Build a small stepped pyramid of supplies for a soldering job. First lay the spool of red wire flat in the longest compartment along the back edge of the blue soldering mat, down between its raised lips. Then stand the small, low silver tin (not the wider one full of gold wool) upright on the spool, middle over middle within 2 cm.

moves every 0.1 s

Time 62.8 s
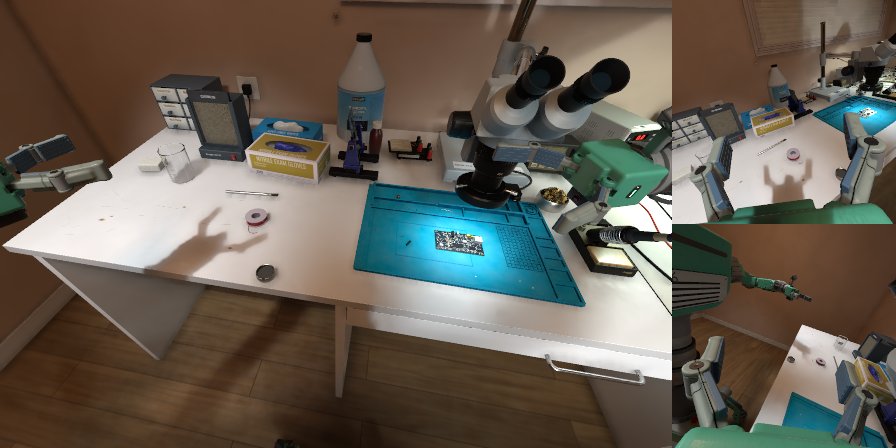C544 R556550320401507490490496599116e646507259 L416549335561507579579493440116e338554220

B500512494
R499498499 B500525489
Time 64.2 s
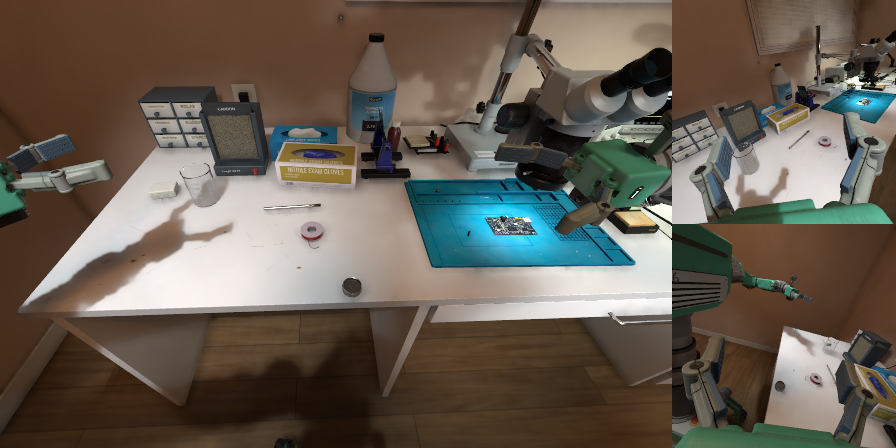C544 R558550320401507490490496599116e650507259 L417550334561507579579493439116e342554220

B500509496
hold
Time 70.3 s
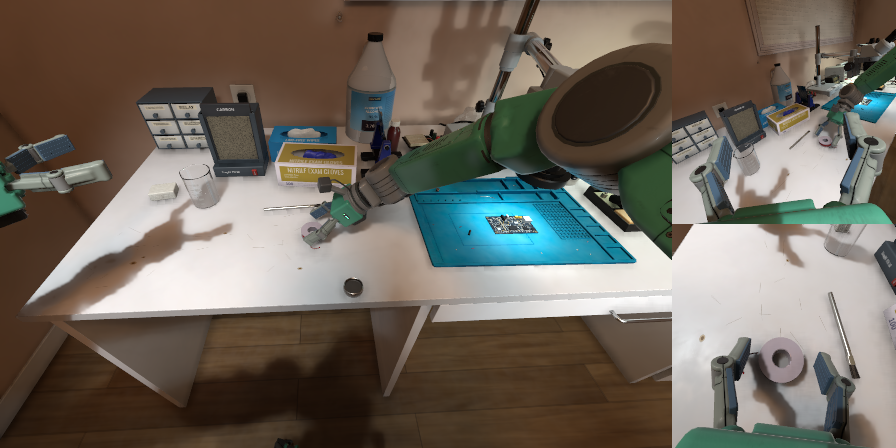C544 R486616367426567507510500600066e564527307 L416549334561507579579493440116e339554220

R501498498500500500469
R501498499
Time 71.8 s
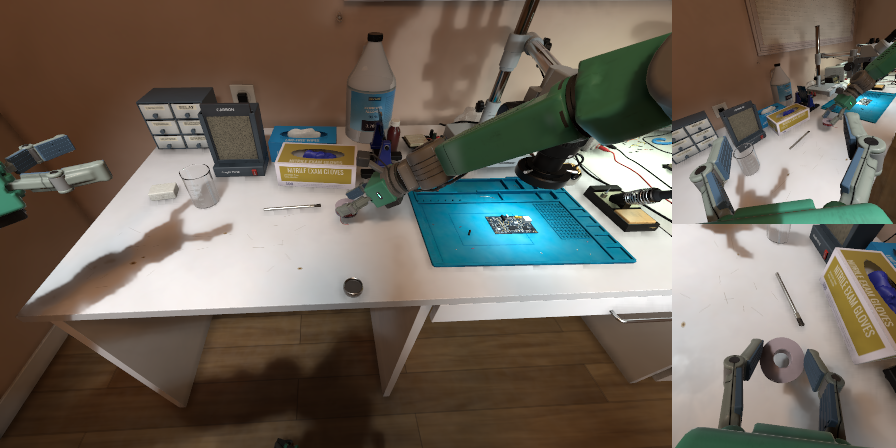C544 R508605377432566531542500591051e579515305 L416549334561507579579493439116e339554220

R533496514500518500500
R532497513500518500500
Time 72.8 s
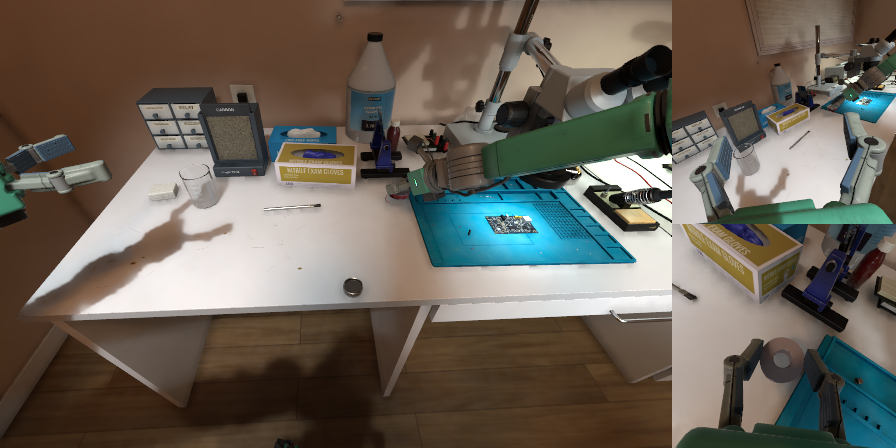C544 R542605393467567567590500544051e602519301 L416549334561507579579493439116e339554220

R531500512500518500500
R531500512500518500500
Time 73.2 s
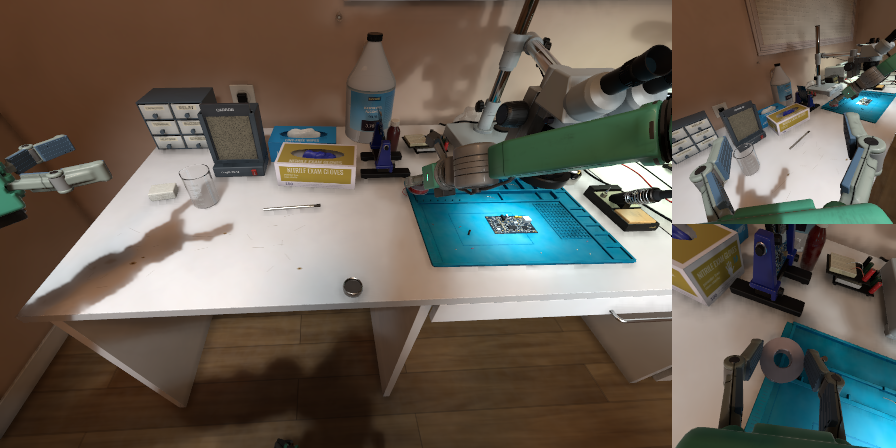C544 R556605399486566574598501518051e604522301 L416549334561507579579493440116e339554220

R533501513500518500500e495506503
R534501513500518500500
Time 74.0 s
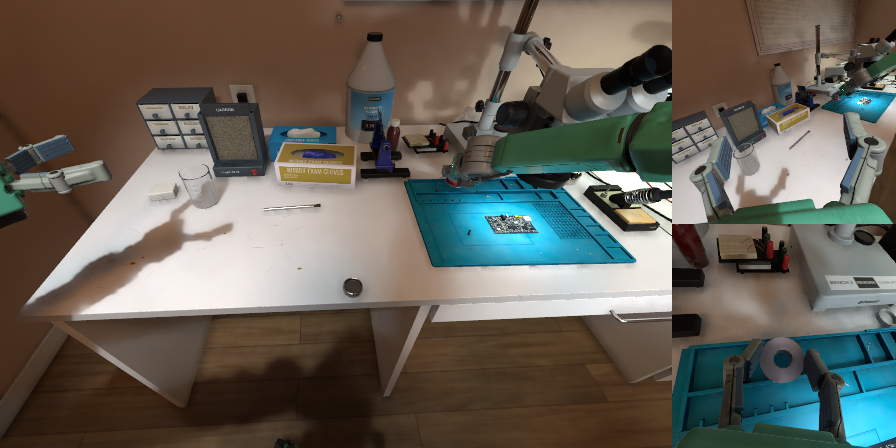C544 R585609412520567572596501473051e601530303 L416549334561507579579493440116e339554220

R515503505
R510502502
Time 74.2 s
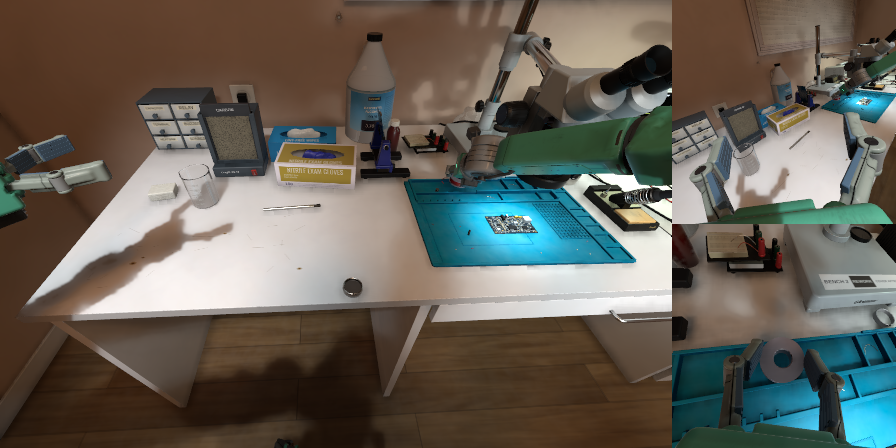C544 R587611413520567571596501472051e601532303 L416549334561507579579493440116e338554220

R505500501
R502499499
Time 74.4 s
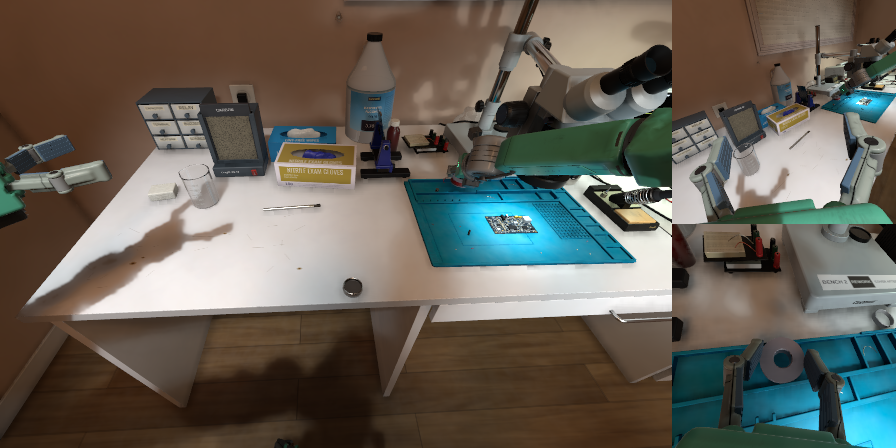C544 R588611413520567572596501472051e601533303 L416549334561507579579493440116e338554220

hold
hold
hold
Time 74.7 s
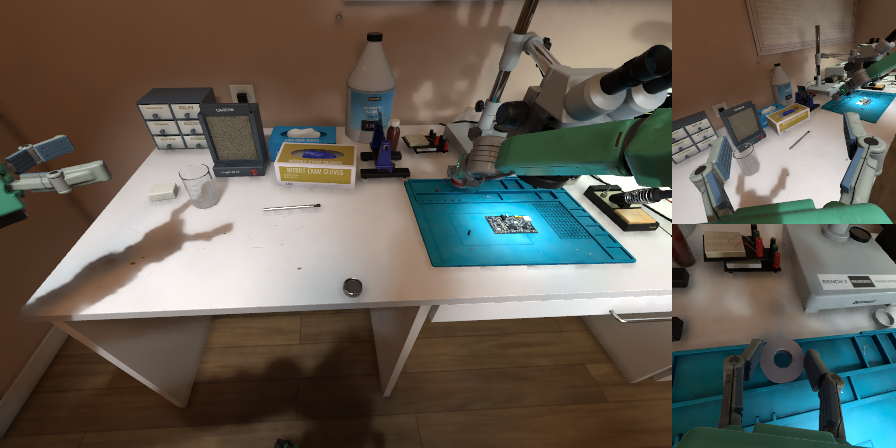C544 R588611413520567572596501472051e601533303 L416549334561507579579493440116e338554220

R497499498
R494500497500499499500
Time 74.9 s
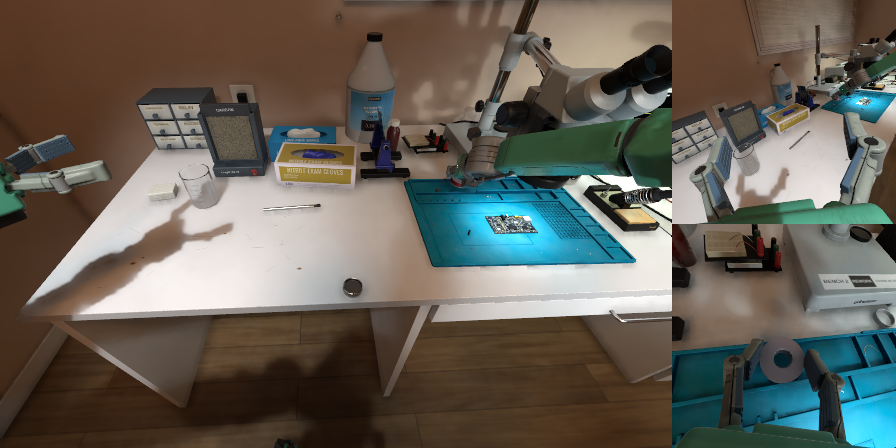C544 R587611413520567572596501472051e601533304 L416549334561507579579493440116e338554220

R495502497
R498503498
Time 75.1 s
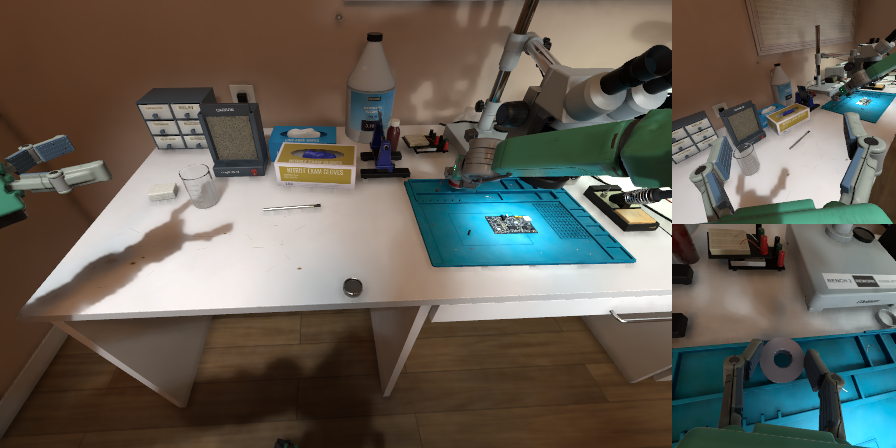C544 R586612413520567572596500473051e600533304 L416549334561507579579493440116e339554220

R500504498
R501503499
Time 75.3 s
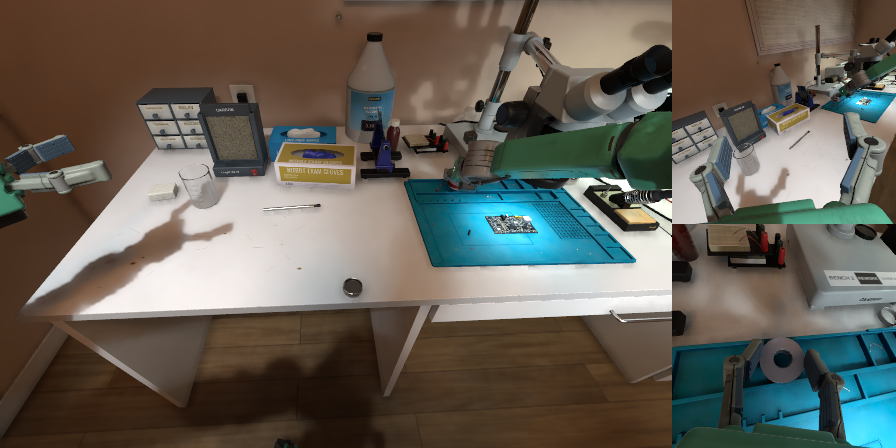C544 R586613413520567572596500473051e600534304 L416549334561507579579493440116e338554220

R501501500
R500500500
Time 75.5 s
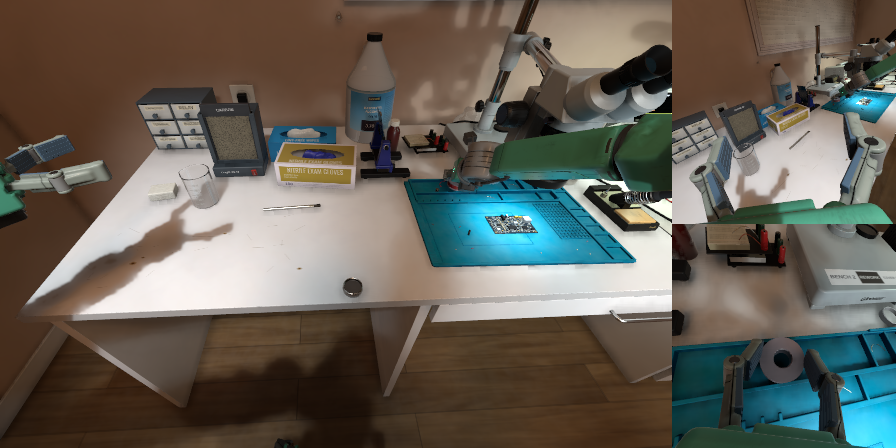C544 R586613413520567572596500473051e600534304 L416549334561507579579493440116e338554220

R500501500
R501502499
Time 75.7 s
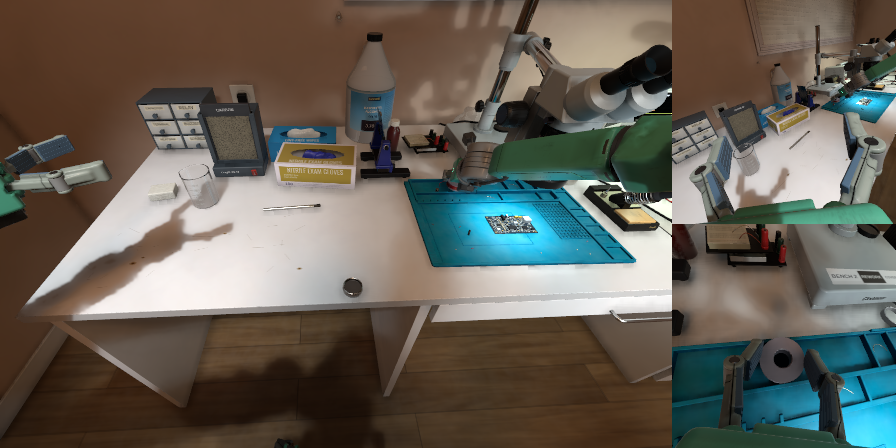C544 R586614413520567572596500473051e599535304 L416549334561507579579493440116e339554220

R501502498
R501502498
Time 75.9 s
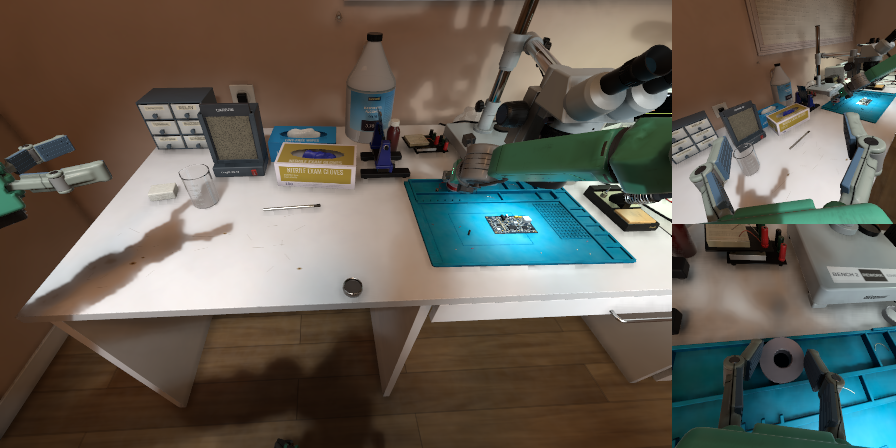C544 R586615413520567572596500473051e599536304 L416549334561507579579493440116e339554220

hold
hold
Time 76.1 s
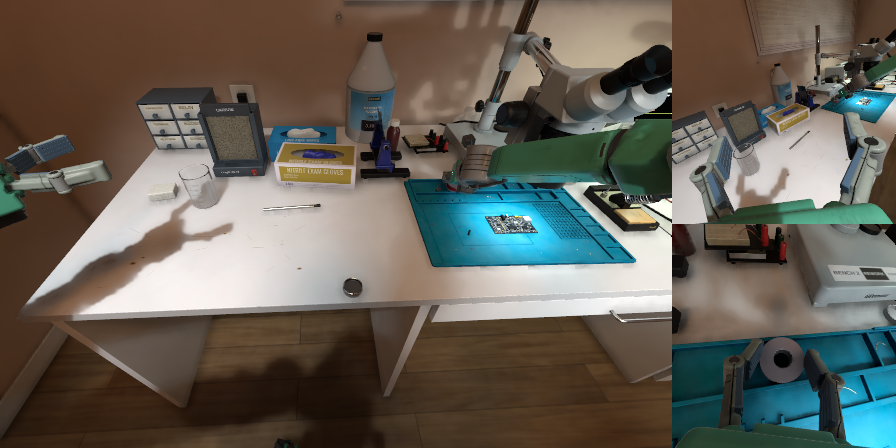C544 R586615413520567572596500473051e599536304 L416549334561507579579493440116e339554220

hold
R501498498500500500516
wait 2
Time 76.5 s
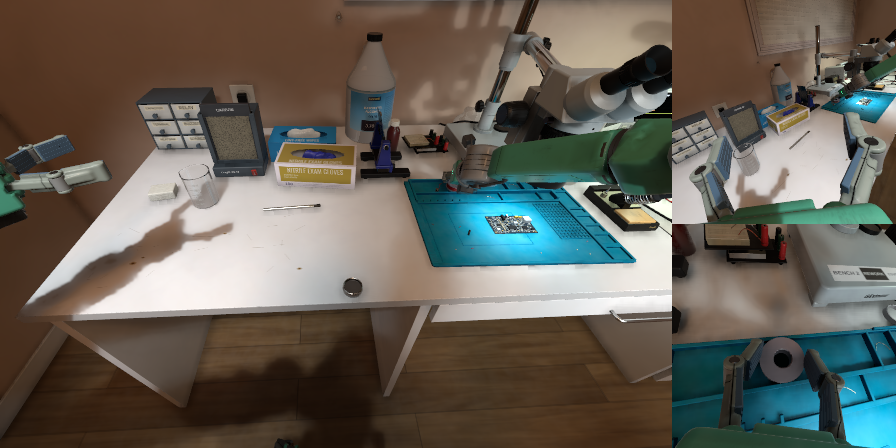C544 R586615413520567572596500473051e599536304 L416549334561507579579493440116e339554220

hold
hold
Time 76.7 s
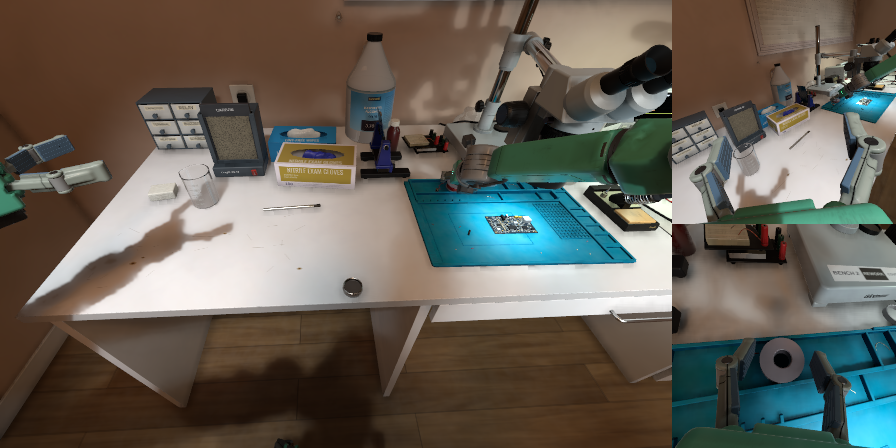C544 R586615413520567572596500473067e599536304 L416549334561507579579493440116e339554220

R501499499
hold
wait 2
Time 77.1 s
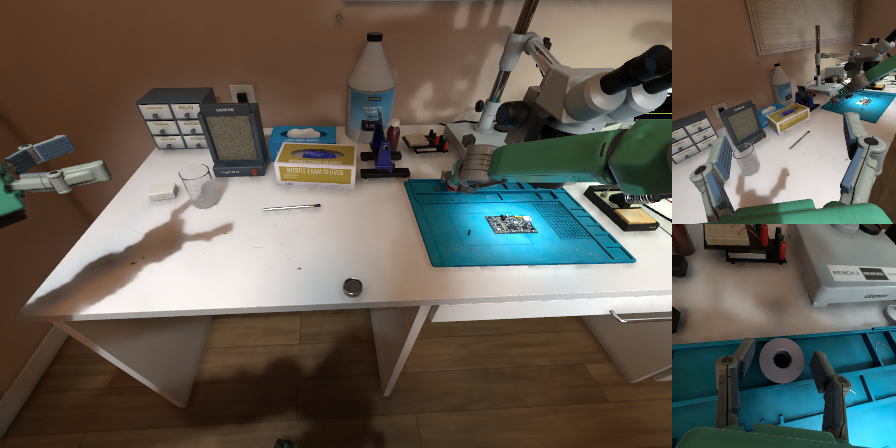C544 R586615413520567572596500473067e599536304 L416549334561507579579493440116e339554220

R498490496
R495481492
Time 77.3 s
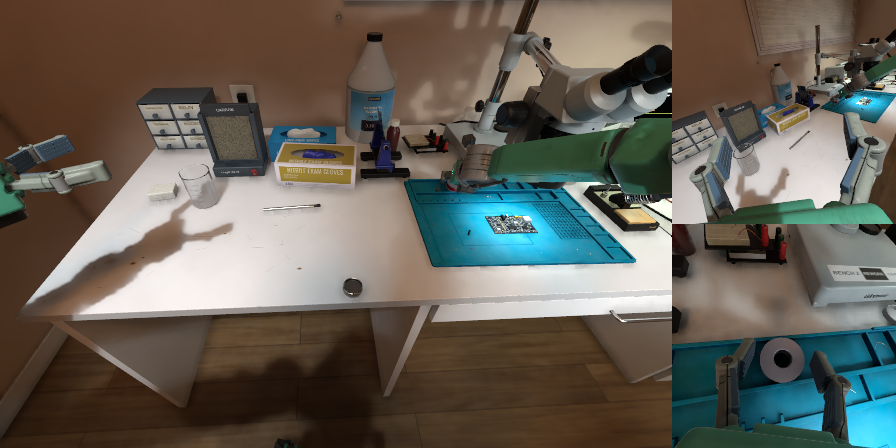C544 R586614413520567572596500473067e599535304 L416549334561507579579493440116e338554219

R487476483500498500500
R478477473500495500500
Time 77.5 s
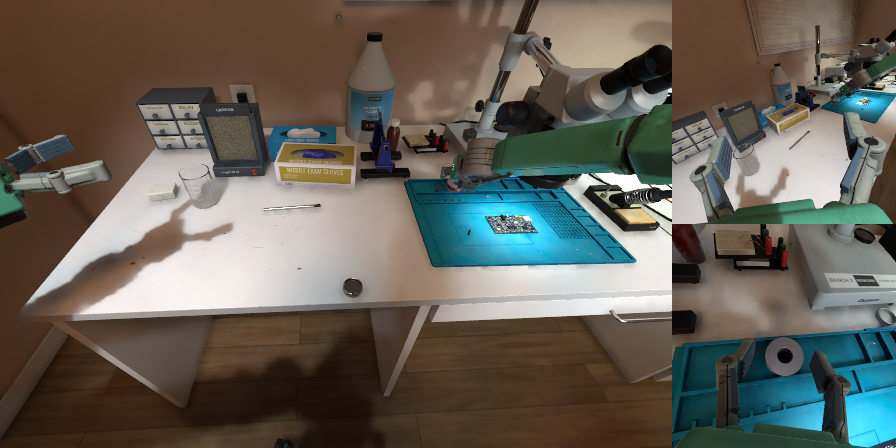C544 R583609410519567572597500474067e602529303 L416549334561507579579493440116e338554220

R472481467500493500500
R469486463499491500500
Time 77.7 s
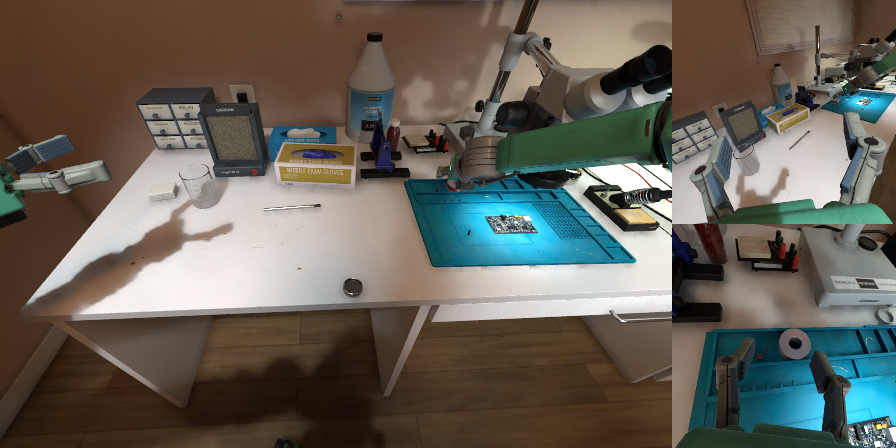C544 R577605403516567573598500479067e605523301 L416549334561507579579493439116e338554220

R467490461499490500500
R466493461499489501500
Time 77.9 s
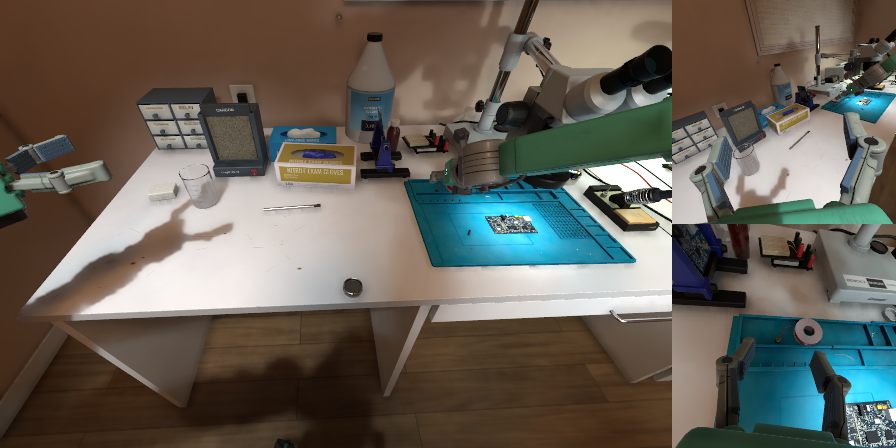C544 R570603394510567574599500486067e608519299 L416549334561507579579493439116e338554220

R466495461499489501500
R466496461500489500500
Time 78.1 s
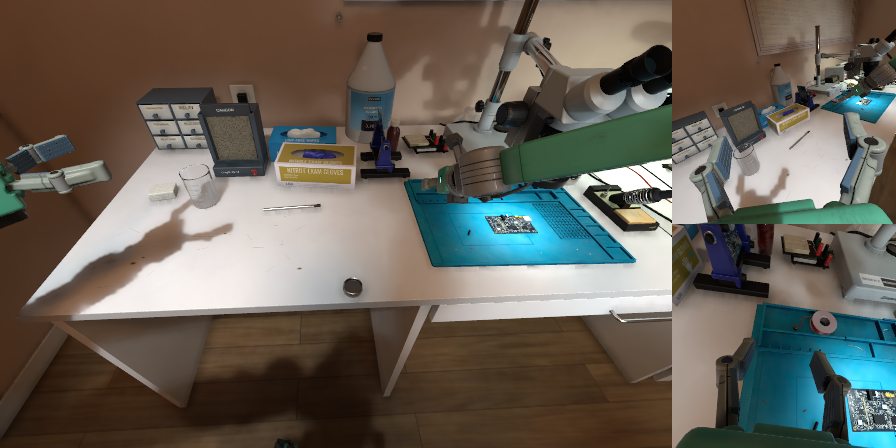C544 R562602386504567574600500495067e610516297 L416549334561507579579493439116e338554220

R465498460500488500500
R466499460499487500500
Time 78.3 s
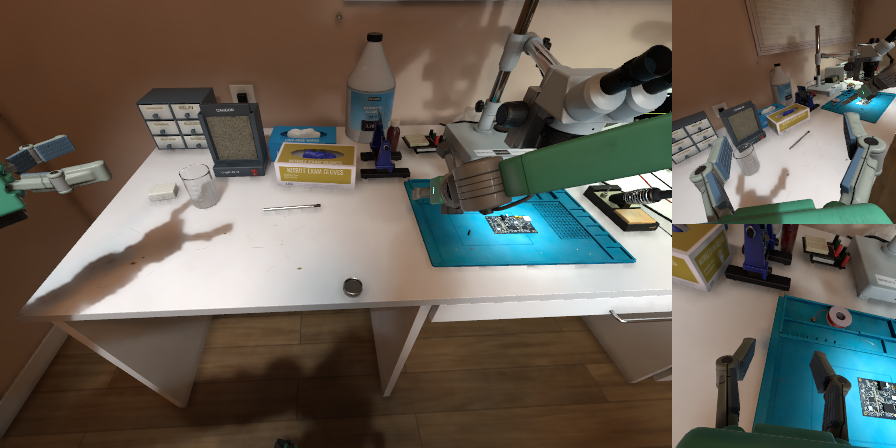C544 R554601377497567574600500504067e611515296 L416549334561507579579493439116e338554220

R466499460499487500500
R466500461499488500500
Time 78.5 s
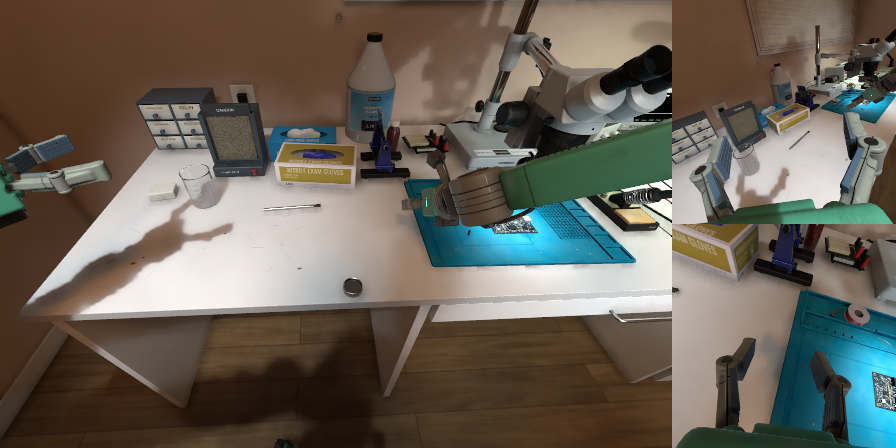C544 R547601369490568573599500514067e612514295 L416549334561507579579493439116e338554220

R466501461499488500500
R466501461499488500500
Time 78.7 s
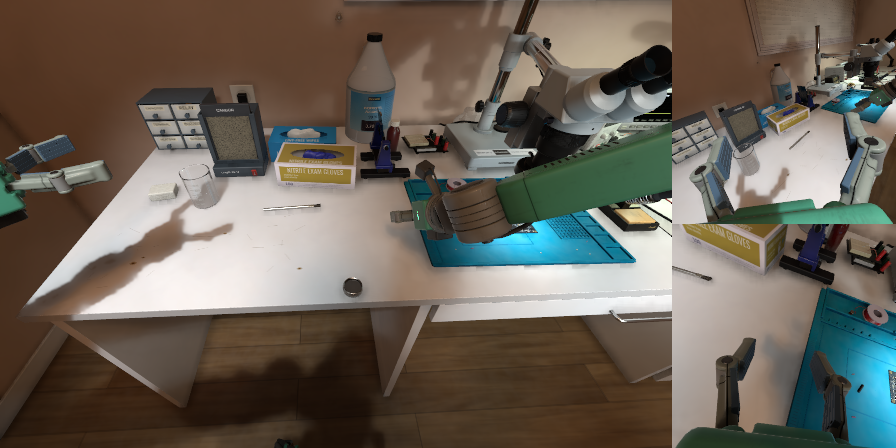C544 R539602360484568571597500522067e611514296 L416549334561507579579493440116e339554220

R466501461500488501500e489501505
R466503460500489501500
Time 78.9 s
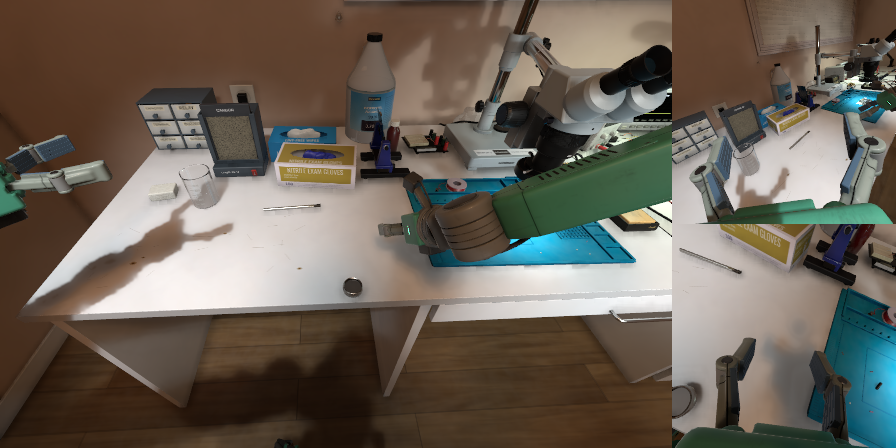C544 R531602352477568570595500531067e609514297 L416549334561507579579493440116e338554220

R466505460499489500500
R467506462499490500500
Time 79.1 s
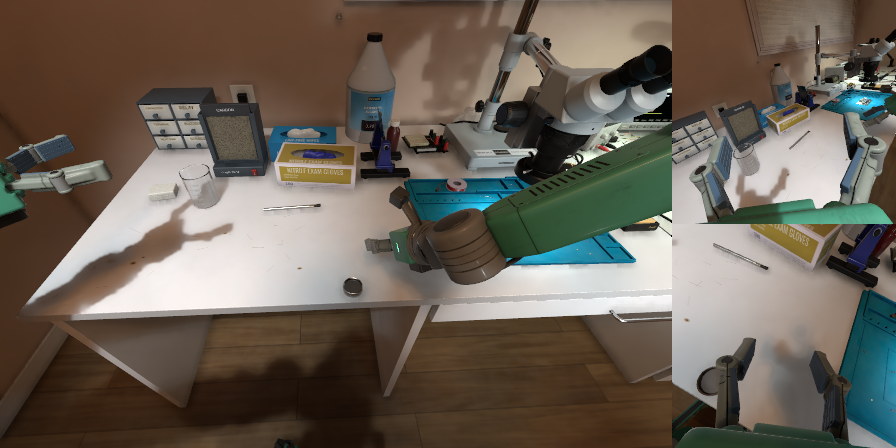C544 R524604343472568567592500539067e606515298 L416549334561507579579493440116e339554220

R470506465500491500500
R475507470500493500500
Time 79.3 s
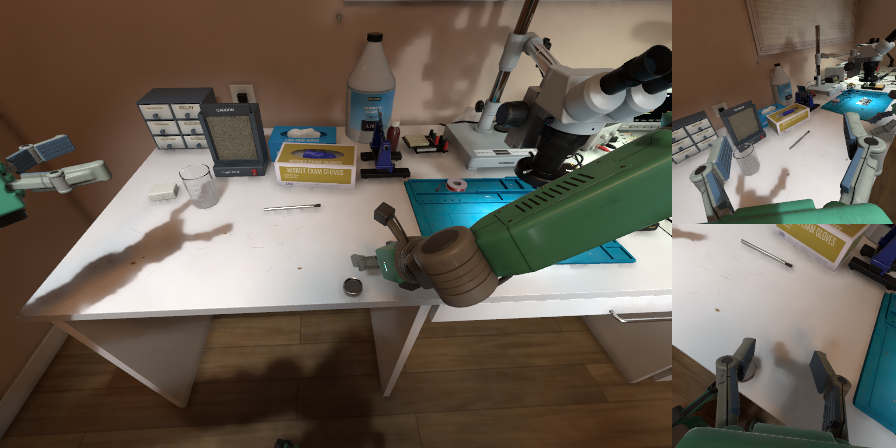C544 R517605335467568565589500545067e602517301 L416549334561507579579493440116e339554220

R481507477499495500500
R486506483
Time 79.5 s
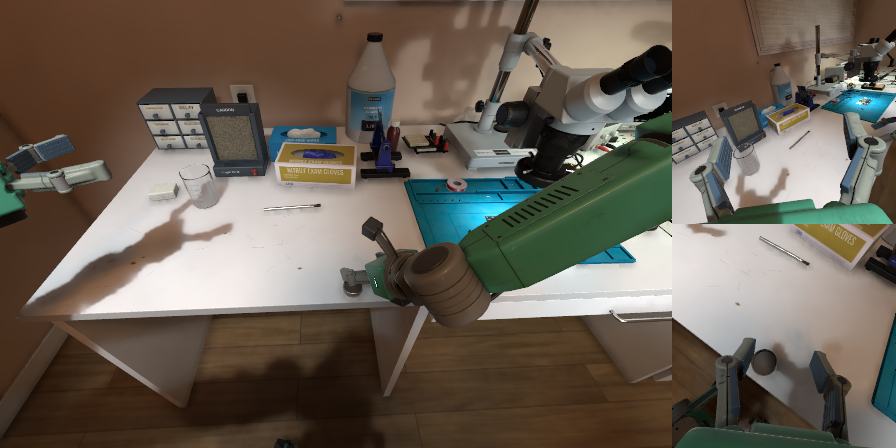C544 R512607330465569563588500548067e599519302 L416549334561507579579493440116e339554220

R491504488500499501500
R495503492
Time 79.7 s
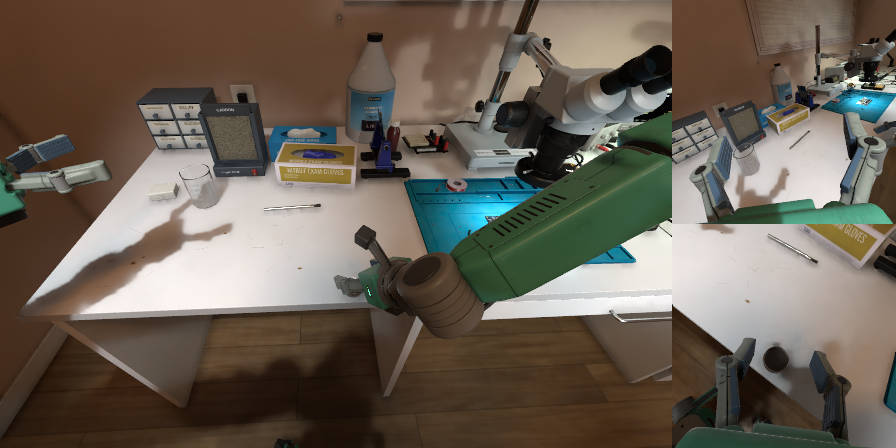C544 R510608328464569563587500549067e597521303 L416549334561507579579493440116e339554220

hold
hold
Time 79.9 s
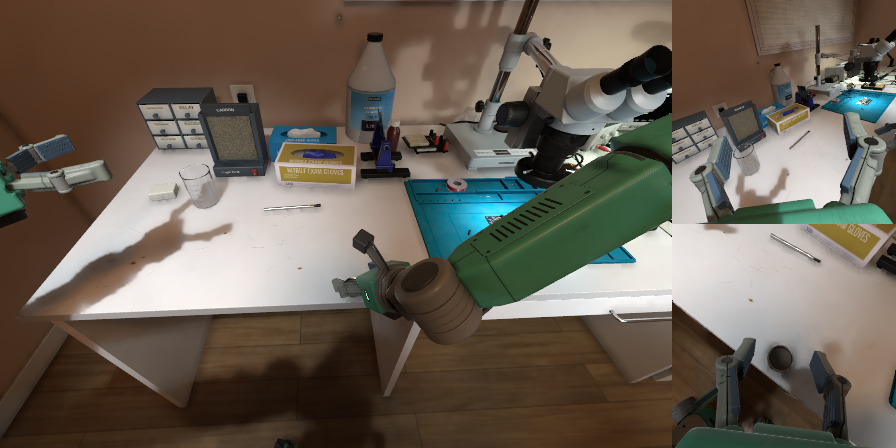C544 R509609327464569563587501549067e597522304 L416549334561507579579493440116e339554220

R501499499
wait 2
R500506502
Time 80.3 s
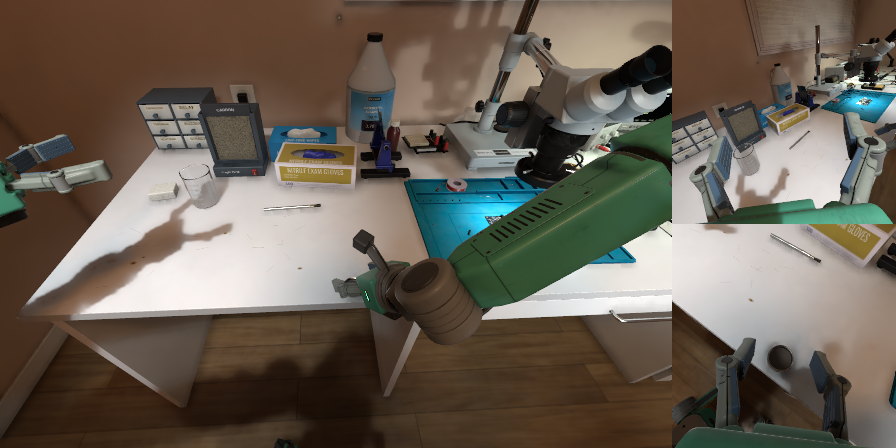C544 R509609327464569563587501549067e597522304 L416549334561507579579493440116e339554220

R500513504500500499500
R500515504
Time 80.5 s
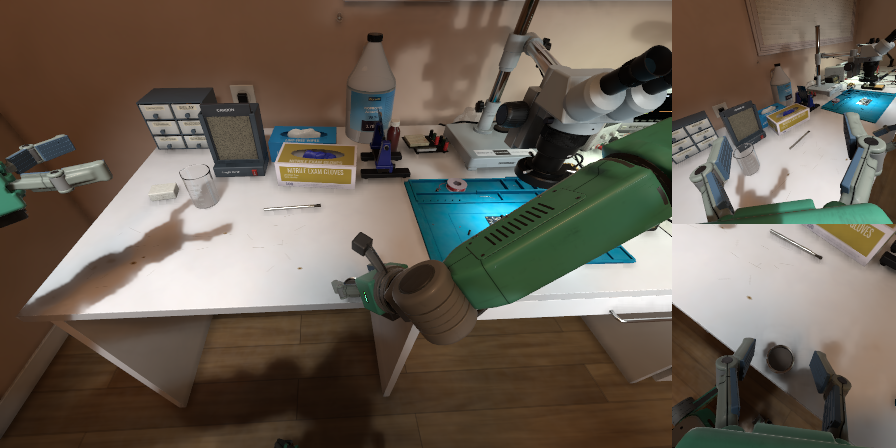C544 R509612328464569563587500549067e596524304 L416549334561507579579493440116e339554220

R500513502
R501510500501500500500
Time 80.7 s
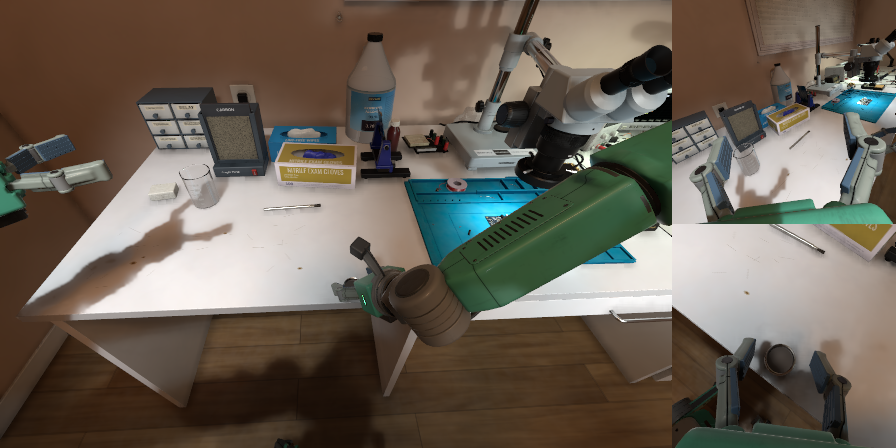C544 R509615329465569563587500549067e595527305 L416549334561507579579493440116e339554220

R501507499
R501503499
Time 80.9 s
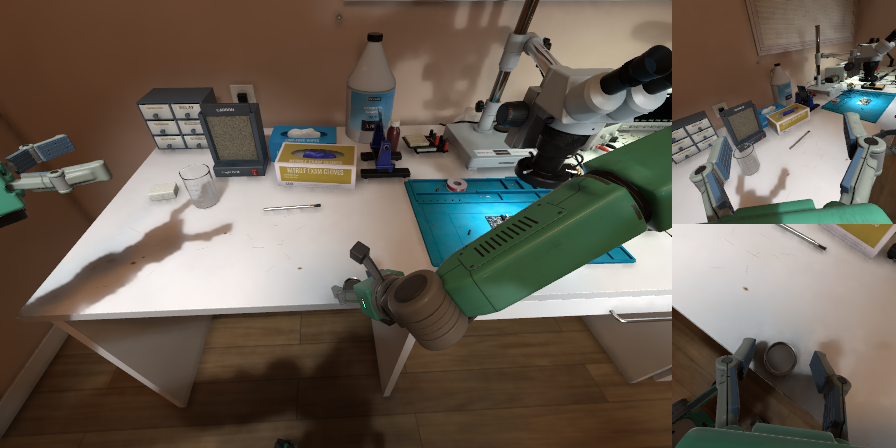C544 R509617329465569563587499549067e595529305 L416549334561507579579493440116e339554220

hold
hold
R501499499500500500460
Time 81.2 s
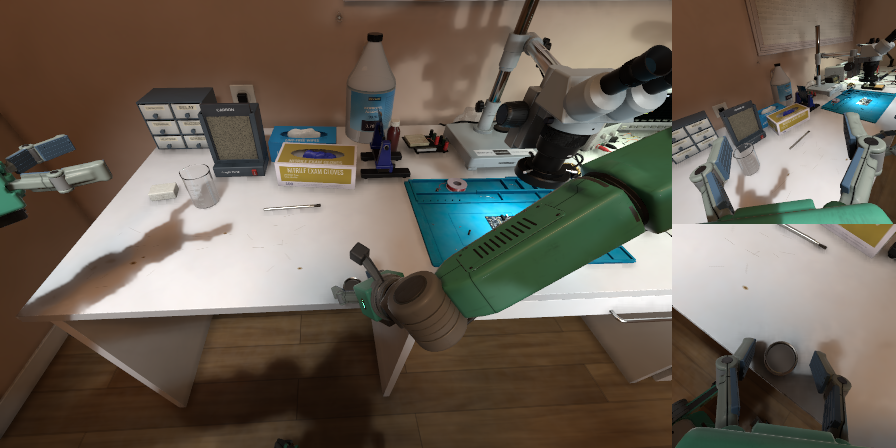C544 R509618329465569563587499549067e595529305 L416549334561507579579493440116e339554220

R501499500500500500460
R500499500500500500460
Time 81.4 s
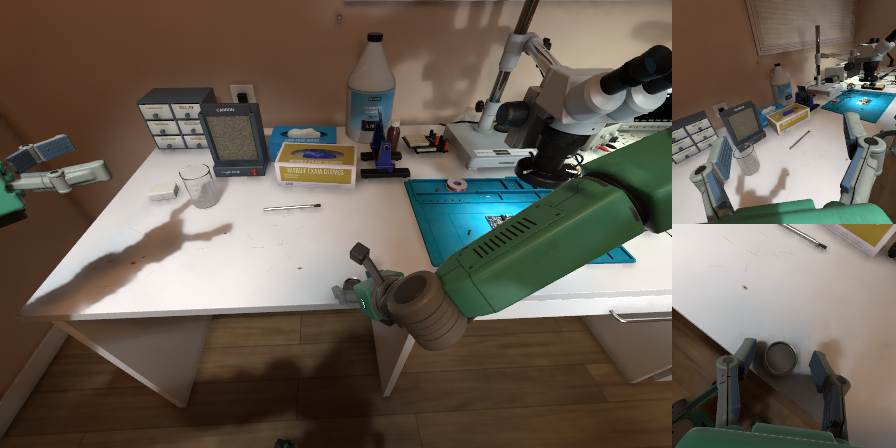C544 R509618329465569563587499549058e595529305 L416549334561507579579493440116e339554220

R500498499500500500460
R501498499500500500476
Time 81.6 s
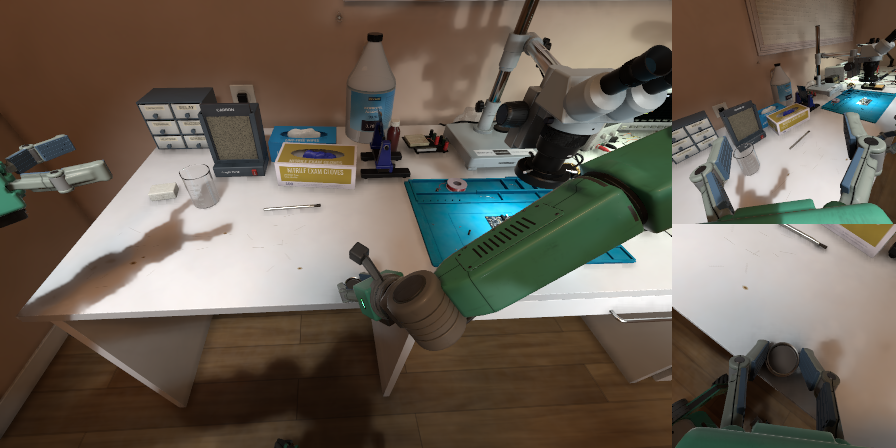C544 R509618329465569563587499549039e595529305 L416549334561507579579493440116e339554220

hold
R501499499
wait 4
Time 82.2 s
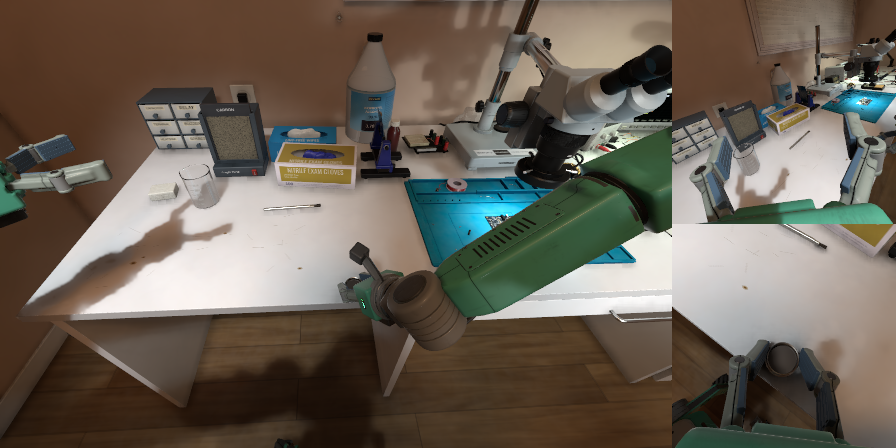C544 R509618329465569563587499549038e595529305 L416549334561507579579493440116e339554220

R503490502
R507481507e505480496
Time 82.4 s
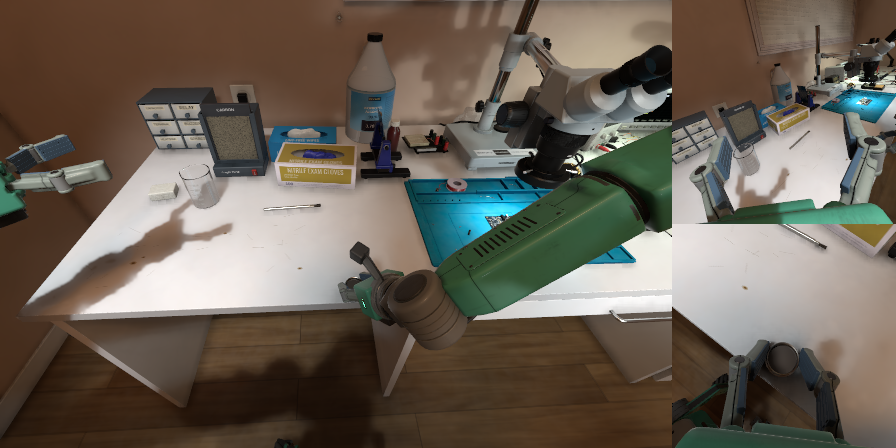C544 R509616329465569563587499549038e595528305 L416549334561507579579493440116e339554220

R517477517500504500500e510476493
R525479526500509500500e514479492
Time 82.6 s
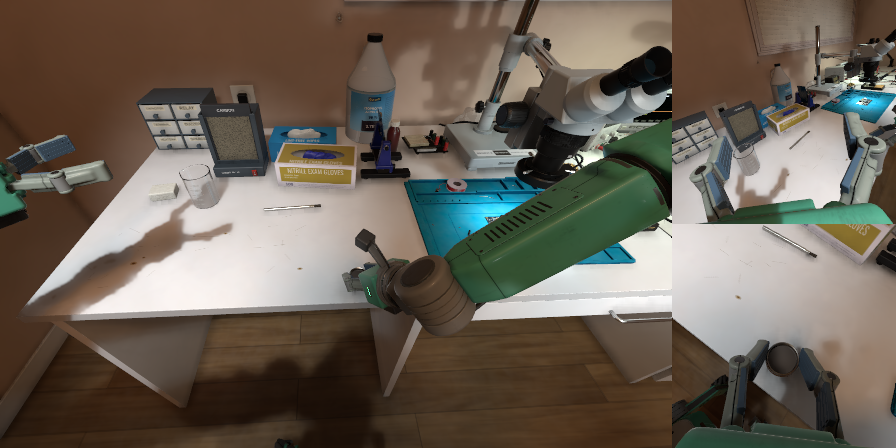C544 R513612333466569564588499547038e598522303 L416549334561507579579493439116e339554220

R531483533500512500500e514485492
R534486536500514500500e514487492
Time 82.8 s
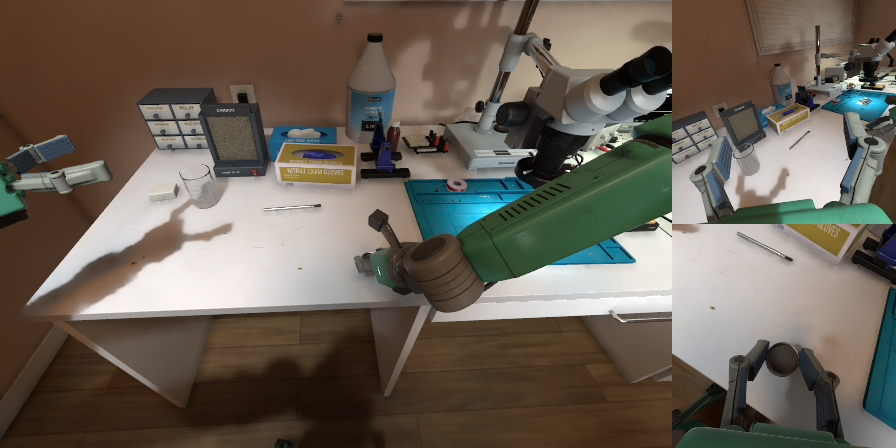C544 R519608340472569567592499539038e602519301 L416549334561507579579493439116e339554220

R536489537500516500500e510492494
R536491538501517500500e507494496
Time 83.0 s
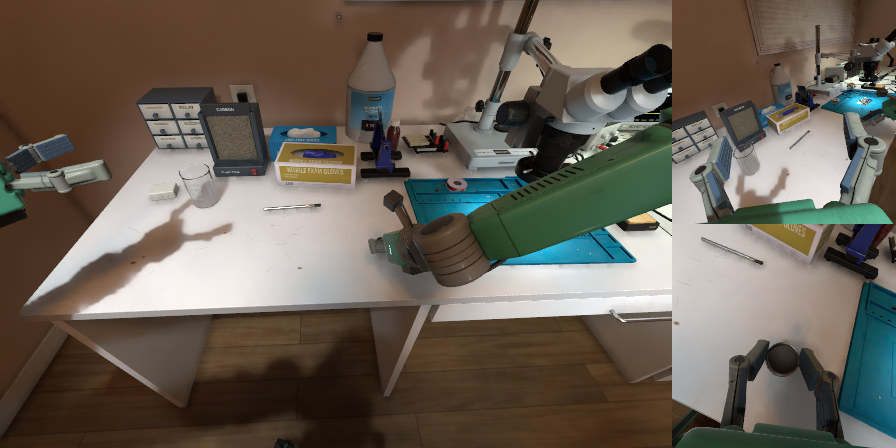C544 R527606349480569569596500528038e604517300 L416549334561507579579493440116e339554220

R536493538501518500500
R535495537500518500500
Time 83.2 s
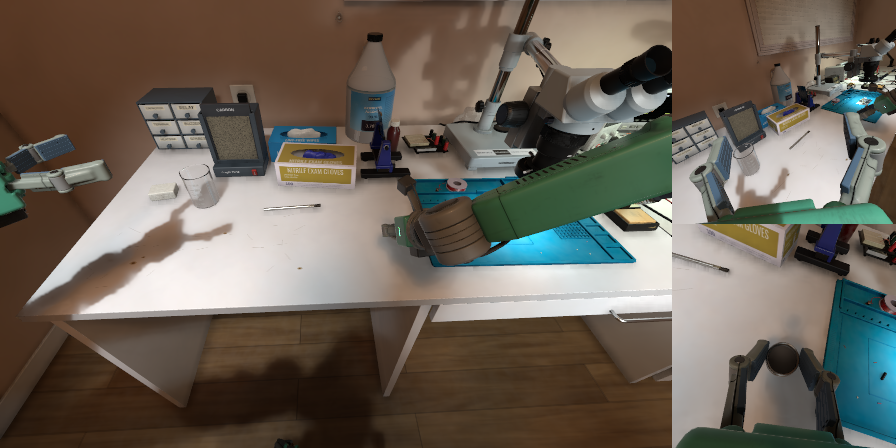C544 R535605357490569572599500515038e605516299 L416549334561507579579493440116e339554220

R534495537500518500500
R534495536500518500500
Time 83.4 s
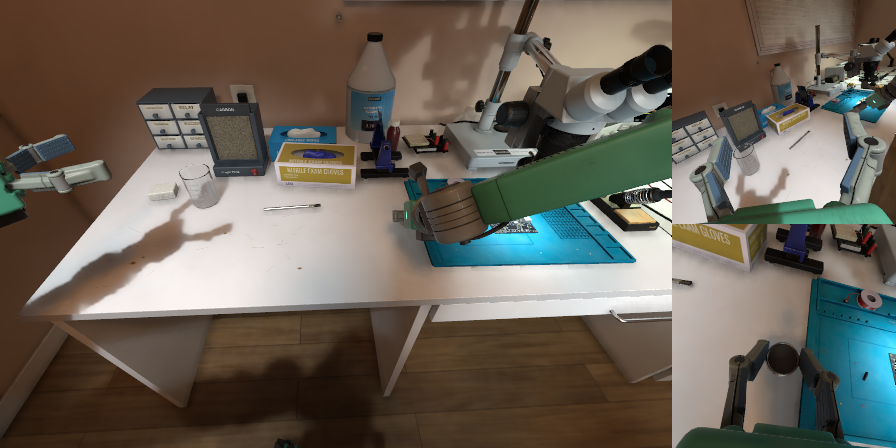C544 R542604366499569572600500501038e606516299 L416549334561507579579493440116e339554220

R534496535501518500500
R534497535501517500500
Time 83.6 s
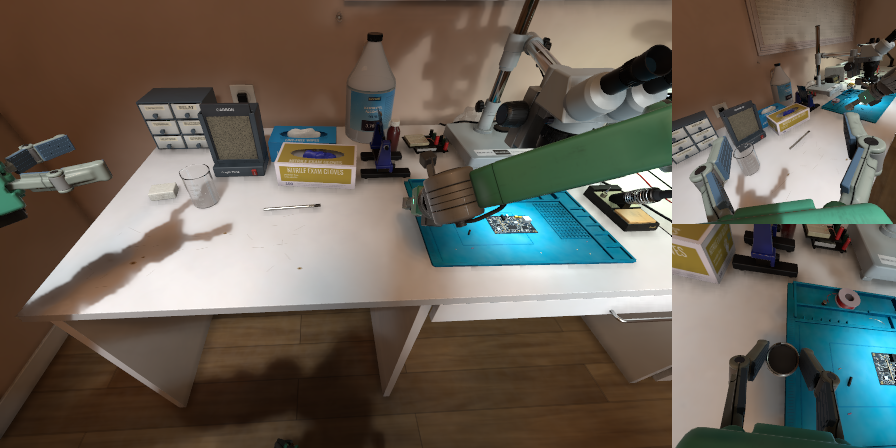C544 R550603374509569572599500487038e605517300 L416549334561507579579493440116e339554220

R534499535500517500500
R534499536500518500500
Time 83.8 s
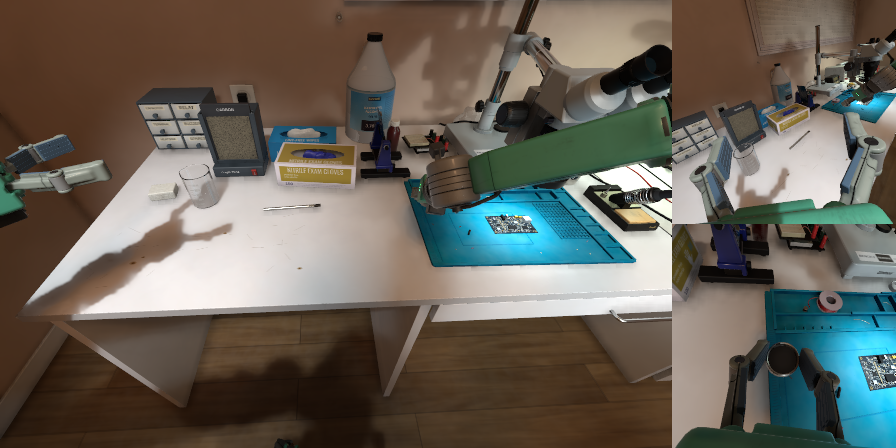C544 R557604382518569570597500474038e603519301 L416549334561507579579493440116e339554220

R535499536500518499500
R535500537501517499500
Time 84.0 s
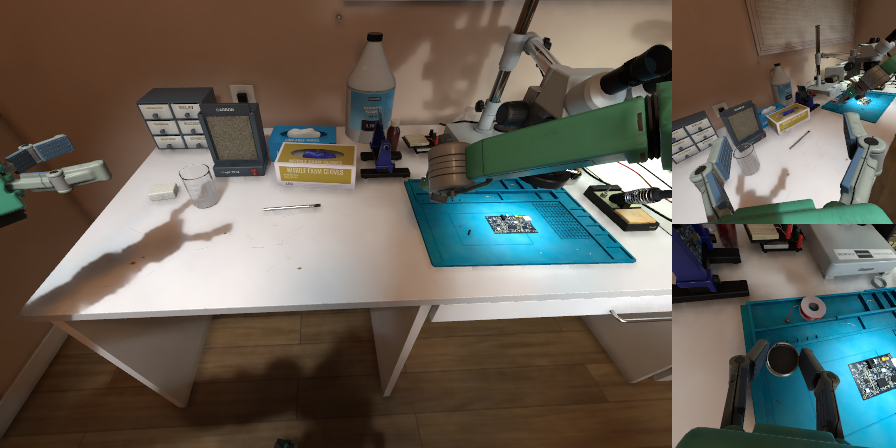C544 R565604390528569566592499461038e600522302 L416549334561507579579493440116e339554220

R535502537501516500500
R534505536501515500500
